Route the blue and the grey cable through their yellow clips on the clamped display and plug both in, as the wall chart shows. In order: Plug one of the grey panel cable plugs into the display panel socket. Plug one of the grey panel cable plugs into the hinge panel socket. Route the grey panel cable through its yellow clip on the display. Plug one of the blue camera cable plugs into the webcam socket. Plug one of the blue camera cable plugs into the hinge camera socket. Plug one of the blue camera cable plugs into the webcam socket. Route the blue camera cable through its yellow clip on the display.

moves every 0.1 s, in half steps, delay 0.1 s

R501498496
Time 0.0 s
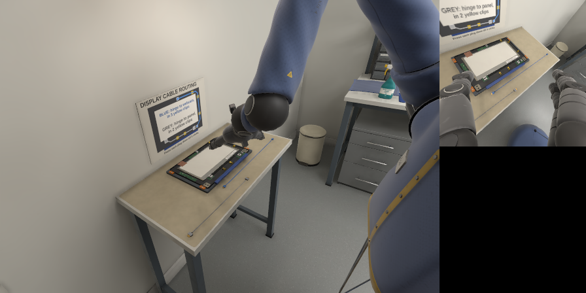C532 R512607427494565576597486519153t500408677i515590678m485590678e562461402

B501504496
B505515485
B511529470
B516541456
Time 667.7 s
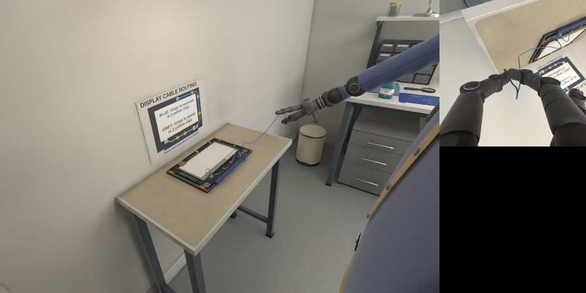C532 R581636525419555521448449431054t500483678i515498667m485622659e710521439

R493496497498498499500
R492492499
R492494499
R491494501500498500500
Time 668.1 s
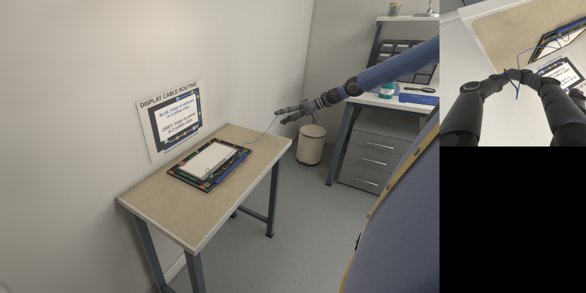C532 R580636524419555520449449431054t500483678i515498667m485622659e709521440

R489494500
R487494499500496500500
R487494501
R485492501e486506514
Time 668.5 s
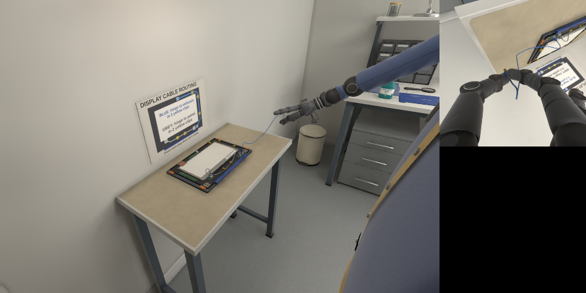C532 R579636525419555520449449431054t500483678i515498667m485622659e709522440

R485492501501496498500e484506513
R483494500e486504514
R483496500501496498500
R483494500
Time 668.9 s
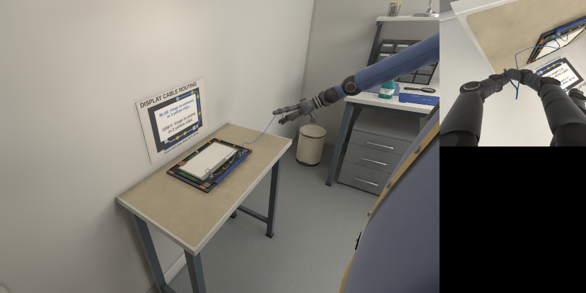C532 R578636525419555519450449430054t500483678i515498667m485622659e708521441

R485494501501496498500
R487494499
R490494498500498500500
R493494497
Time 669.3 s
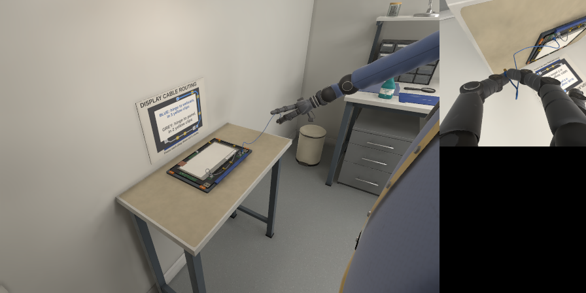C532 R576636525419555518450450429054t500483678i515498667m485622659e706522442

R494492498500498500500
R494492498e490500509
R494494498
R494492500
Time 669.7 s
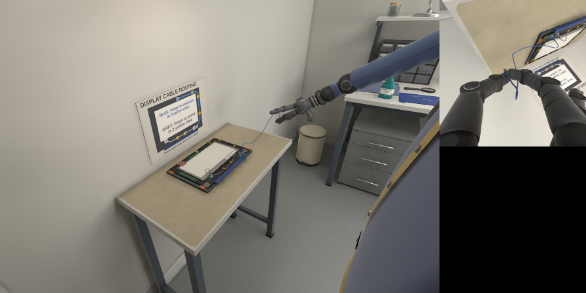C532 R574635526418555517451449429054t500483678i515498667m485622659e705522443

R496498499501498498500
R496494499
R494494498
R494492498
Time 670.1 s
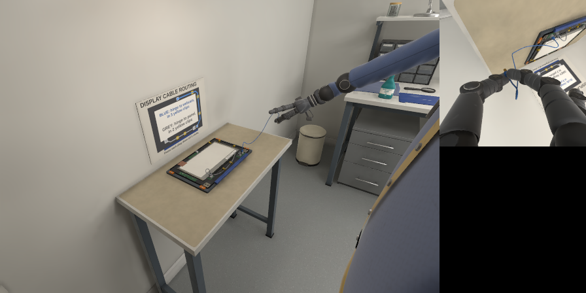C532 R574635526418556516452450428054t500483678i515498667m485622659e705522444

hold
R496494499500498500500e492502510
R496494499e490500509
hold
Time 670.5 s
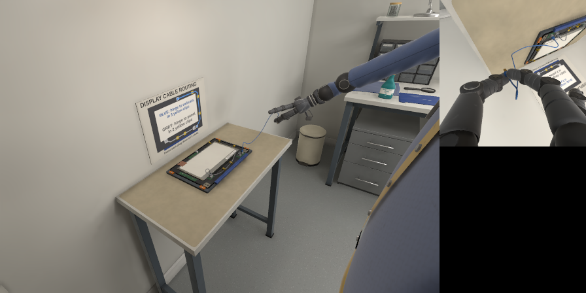C532 R573635526418556515452450428054t500483678i515498667m485622659e704522444

R496490499
R497496497501500498500
R497496497
R498494499
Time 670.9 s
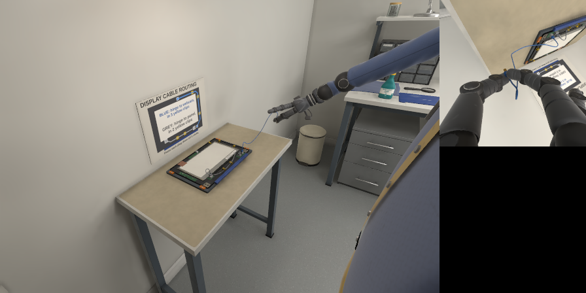C532 R572634526419556515452450428054t500483678i515498667m485622659e704522444

hold
R499494497500498500500
hold
R499496497
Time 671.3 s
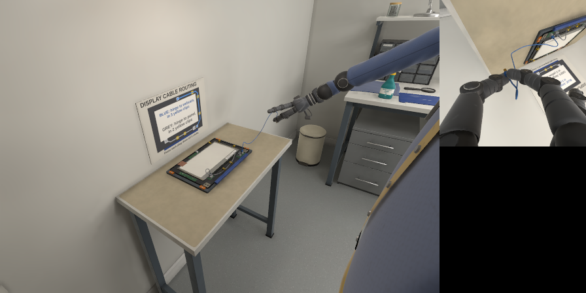C532 R572634526419556515452450428054t500483678i515498667m485622659e704522444

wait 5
R501496496
hold
hold
R500496496
hold
R487498510501496498500
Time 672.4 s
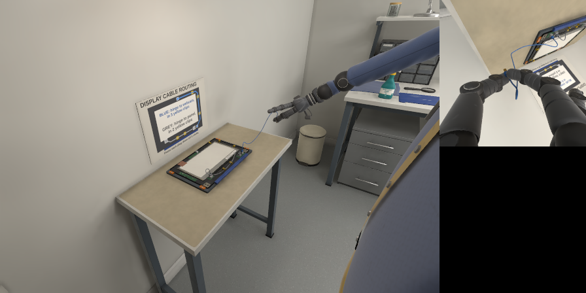C532 R572634526419556515453450428054t500483678i515498667m485622659e704522444

R466502538500488494500e446518539
R445506560500480489500
R434508575501476485500
R428506571501478485500
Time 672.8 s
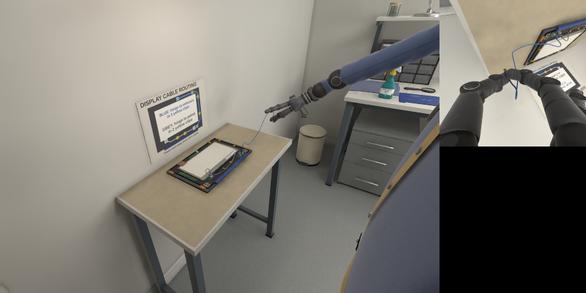C532 R567635532420559509456451424054t500483678i515497667m485622659e695524450

R435508558499482487500
R429500545500484489500
R423498532500486494500
R417500520501488496500
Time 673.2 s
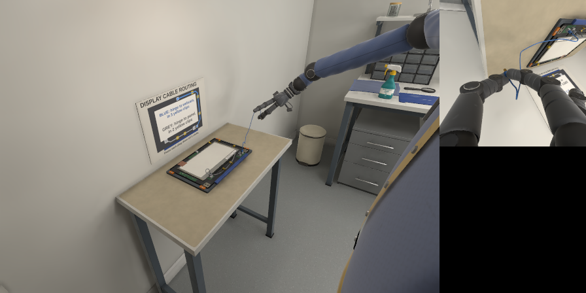C532 R550638546424565496465454418054t500483678i515497667m485622659e668530464

R412502511501492498500
R409500503502494501500
R411498498501492503500
R414498490500490504500
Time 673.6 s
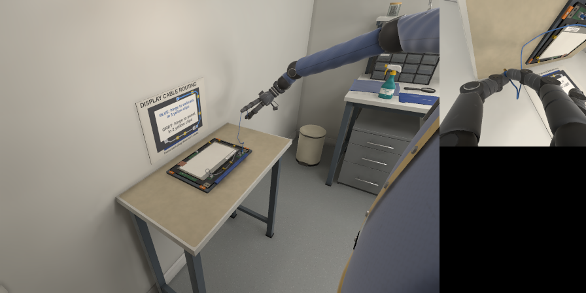C532 R534639549425565491470454416054t500483678i515497667m485622659e655532468

R417500481500490506500
R422500468499486508500e427520510
R425498456499484508500
R426496448498482510500
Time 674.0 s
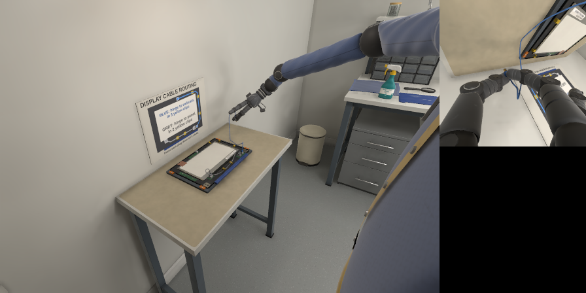C532 R515639544423561482481452414054t500483678i515497667m485622659e638535471

R428502442498480512500
R432500444498480512500
R432502442496480509500
R440504440496482509500
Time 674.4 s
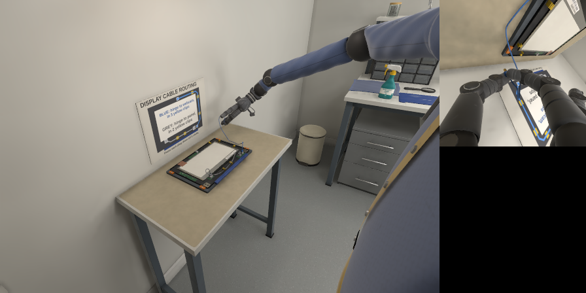C532 R501640534422556472495450414054t500483678i515497667m485622659e630539471

R441504436496480511500
R447504439496482509500
R449506437496482509500
R451508438495484509500
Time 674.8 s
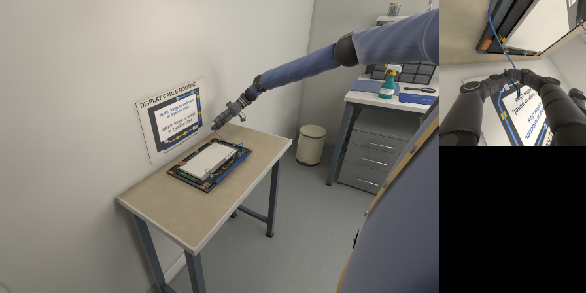C532 R489641522423550460510448415054t500483678i515497667m485622659e620543471

R454510441495486507500
R459510445498490506500
R466512450499494504500
R470512456
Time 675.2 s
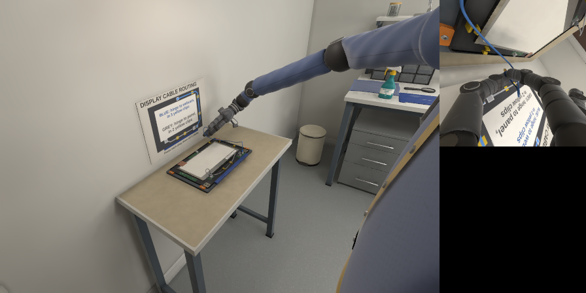C532 R479644510425545451522446418054t500483678i515497667m485622659e612547470

R472512457
R471514459
R473514459
R477510465
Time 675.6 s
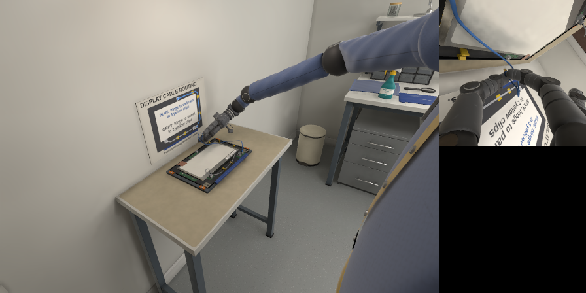C532 R473647502425544450523446419054t500483678i515497667m485622659e610550469

R488504480
hold
hold
hold
